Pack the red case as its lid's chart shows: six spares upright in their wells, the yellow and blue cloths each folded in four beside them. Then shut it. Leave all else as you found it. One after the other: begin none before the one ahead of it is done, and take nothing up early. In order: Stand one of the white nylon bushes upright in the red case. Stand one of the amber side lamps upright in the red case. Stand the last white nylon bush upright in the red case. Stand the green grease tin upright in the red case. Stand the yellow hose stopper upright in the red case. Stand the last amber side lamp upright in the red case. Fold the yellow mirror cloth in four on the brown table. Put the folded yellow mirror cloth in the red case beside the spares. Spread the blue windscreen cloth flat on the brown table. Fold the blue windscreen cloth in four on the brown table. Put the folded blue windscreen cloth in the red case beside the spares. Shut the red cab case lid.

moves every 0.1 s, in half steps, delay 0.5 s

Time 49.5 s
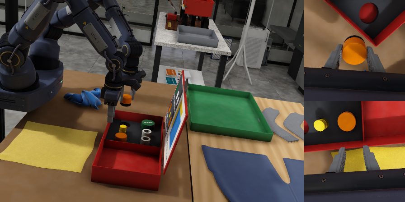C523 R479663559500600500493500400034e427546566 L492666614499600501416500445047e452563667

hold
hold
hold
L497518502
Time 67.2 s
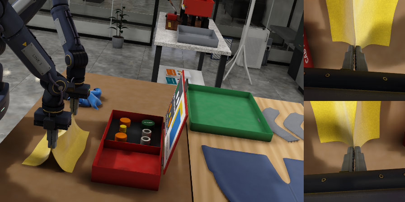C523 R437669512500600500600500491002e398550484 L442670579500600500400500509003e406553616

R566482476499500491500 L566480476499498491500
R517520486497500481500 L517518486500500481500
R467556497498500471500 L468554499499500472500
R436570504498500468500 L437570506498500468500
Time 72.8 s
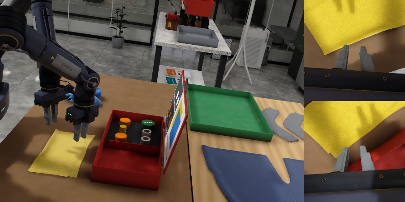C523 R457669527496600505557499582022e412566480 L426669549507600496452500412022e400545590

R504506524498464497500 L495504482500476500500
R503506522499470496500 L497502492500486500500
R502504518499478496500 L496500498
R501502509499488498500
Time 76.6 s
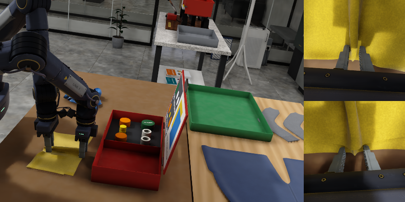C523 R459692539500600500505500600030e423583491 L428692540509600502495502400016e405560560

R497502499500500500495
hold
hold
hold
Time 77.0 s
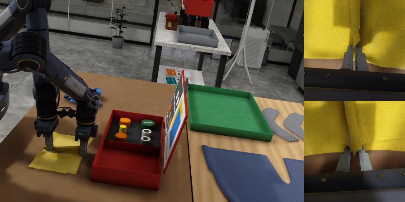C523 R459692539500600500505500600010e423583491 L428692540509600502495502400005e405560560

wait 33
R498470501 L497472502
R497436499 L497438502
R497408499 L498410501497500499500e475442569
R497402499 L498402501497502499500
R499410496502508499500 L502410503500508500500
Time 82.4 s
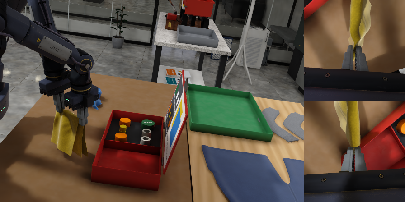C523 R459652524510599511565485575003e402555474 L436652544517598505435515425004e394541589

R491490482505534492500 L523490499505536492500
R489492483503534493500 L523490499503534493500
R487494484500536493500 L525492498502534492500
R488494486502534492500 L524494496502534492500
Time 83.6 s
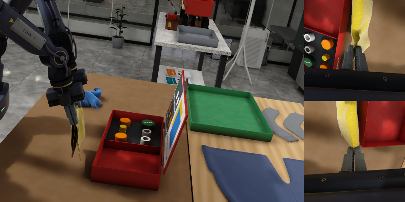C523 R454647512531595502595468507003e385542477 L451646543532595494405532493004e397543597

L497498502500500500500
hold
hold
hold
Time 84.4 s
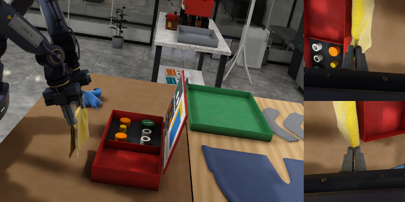C523 R452646511534594498594466495003e382540480 L454646542534594489406534505004e398544599

hold
hold
hold
hold
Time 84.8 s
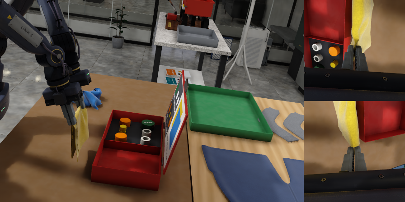C523 R452646511534594498594466495003e382540480 L454646542534594490406534505004e398544599

hold
hold
R526506500501500497500 L528508499501500497500
R557516499499500496500 L558518498
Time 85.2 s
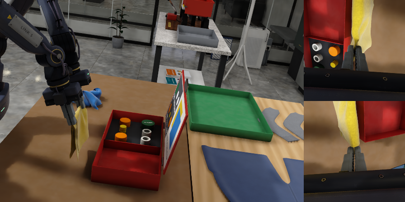C523 R452646511534594498594466495003e382540480 L454646542534594490406534505004e398544599

R580528495499500496500 L580530498499500496500
R588534495499500496500 L584534497
R583540496 L583540496
R576544496 L576544496
R571548495 L570548497500500500500
R564548496500500500500 L564548496
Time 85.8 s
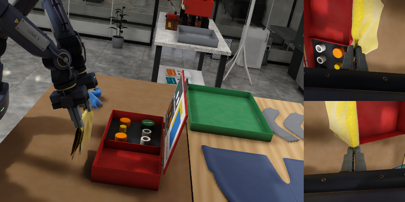C523 R460649511535594498593465495003e387542481 L463649542535593490407535505004e402547598

R564548496 L563548497500500500500
R564548496500500500500 L563548497
R563548497500500500500 L564548496500500500500
R563548497500502500500 L564548496
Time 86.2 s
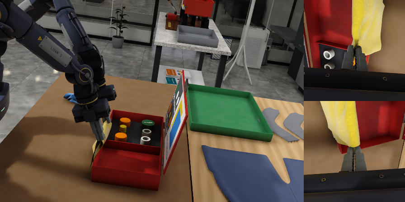C523 R478658510536593498593464495003e401552484 L480659541535593490407536505004e414557594

R563548497 L563548497500500500500
R562546496 L560548497
R551540498 L551542498501500497500
R541536497499500496500 L542534499499500496500
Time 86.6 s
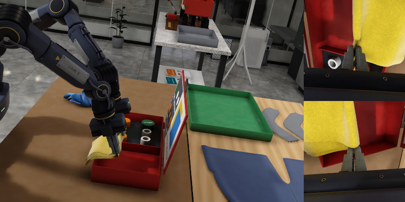C523 R493669509535594498593465495003e413565485 L494669540535593490407535505004e423571591

R534528497 L533528500498500494500
R528522499499500496500 L528524499
R516512499 L516514499
R504504499
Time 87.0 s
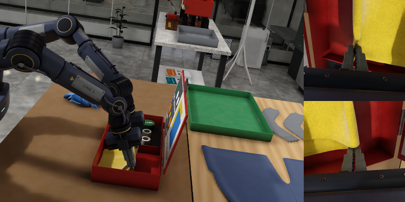C523 R506680508535594498594465494003e422581487 L508680539534594490406534505004e431587587

L498496501501500497500
hold
hold
R504492499499500498527 L503492501500500500526
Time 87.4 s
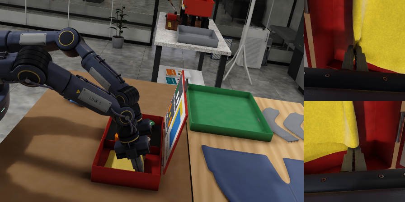C523 R513686508537593498593463494003e425593489 L515686539536593489407537505004e433599584

R509486499 L509486499
R512484500 L512484500
R512484500 L510484501
R509482499 L507482500
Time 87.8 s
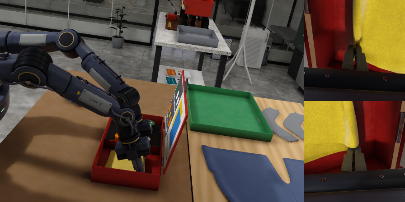C523 R514686508537593498593463494003e426594489 L516686539537592490407538505004e433600583

R506476498 L506478501
R501460497 L502462503
R492444495 L493444507
R472428494 L475428509
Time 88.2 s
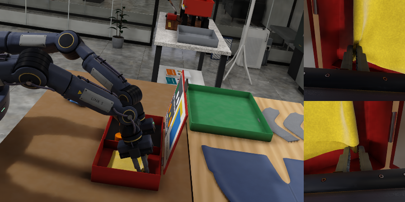C523 R516684508538593498592462495024e426594489 L518684539537592489407537505014e433601583

R452424496 L454422511e483422540
R436420497501500502500 L437418513498500501500e476410547
R423428500502500503500 L424426516498500504500
R410446501507502507500 L412446519497498509500
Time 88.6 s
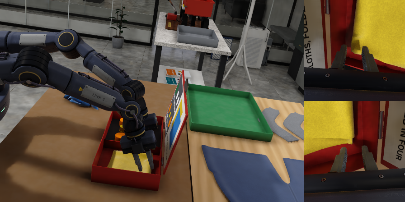C523 R518678507538593498592462495030e426593489 L519678539537592490407537505030e433600582

R401464505510504512500 L402464521494496513500
R393472508513506516500 L395472523492494517500
R391478509513506516500 L393476522492494517500
R393480508514506515500 L393480522494496516500
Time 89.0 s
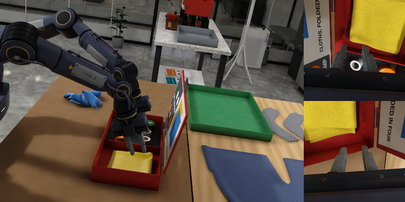C523 R507662506538593498592462494030e419576485 L509662542537592489407537505030e429582590

R390480507514504515500 L391480523492496517500
R388480508513504516500 L393480522492494517500
R390480510513506516500 L394480524492494517500
R392478511513506516500 L394478524492496517500
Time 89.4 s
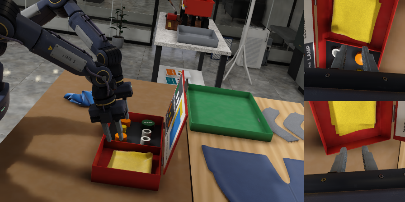C523 R486654507530595504595470489030e407560478 L489654546529595486404529500030e420565600

R391478509513506516500 L391478523492496517500
R390480510514504515500 L391478523494496516500
R394480510514504515500 L397480522494496516500
R411482506510504512500 L413482516493496514500
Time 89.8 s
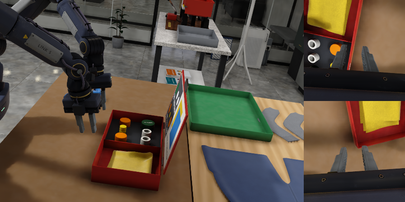C523 R463650509521597512597481483030e395550472 L466650551519596482402518496030e409554610

R437486506507502510500 L437486513495496510500
R464494504504502507500 L464492507497498507500
R487498502
L497500499
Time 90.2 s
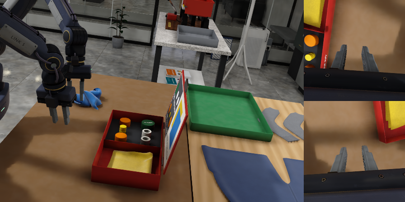C523 R440645511512597521597493478030e381543467 L443645556509597477401507492030e397546618

hold
hold
B500504500
B500512500
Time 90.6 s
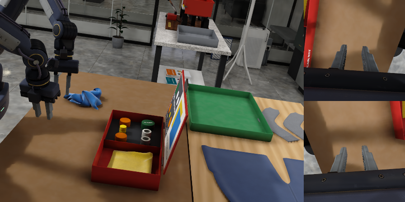C523 R429643512507597525597499476030e371539465 L432643559504597474401501489030e388542623

B500521500
B500529500
B500537500
B499545501
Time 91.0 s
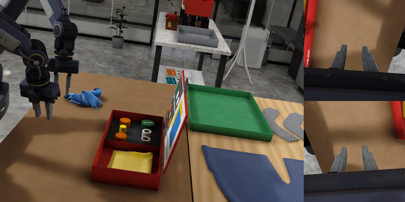C523 R429643512507597525597500476030e371539464 L432643559503597474401500489030e388542623

B499552501
B500557500
B500562500
B499565501
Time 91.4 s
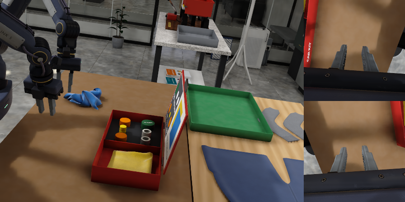C523 R430643521507597525597500476030e372539473 L433643568503597474401500489030e388542631

B499569501
B500570500
B500572500
B500571501
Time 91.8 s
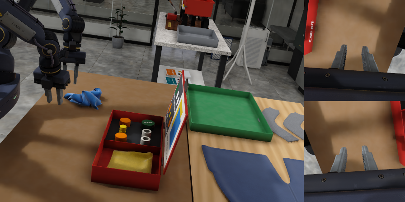C523 R431643544507597525597500476030e373539494 L434643591503597474401500489030e389542652

B499570501
B499569500
B500564500
B500560501
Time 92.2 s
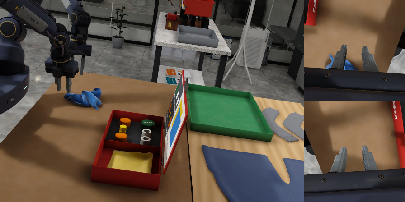C523 R433643574507597525597500476030e375539523 L436643621503597474401500489030e391542681

B500554501
B499547500
B499540500
B500532500
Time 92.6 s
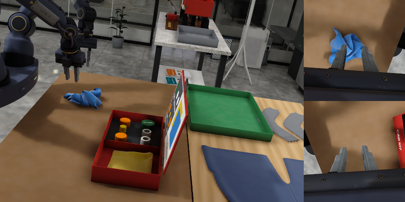C523 R434643604507597525597499476030e377539553 L437643651503597474401500489030e392542711

B500525500
B500516500
B500508500
hold
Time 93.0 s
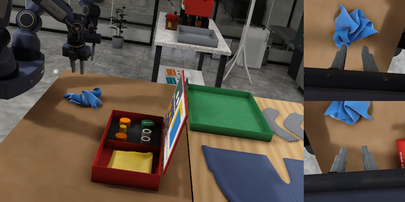C523 R436643627506597525597500476030e378539577 L439643674503596474401500489030e394542735

hold
hold
hold
R491508508498512501503
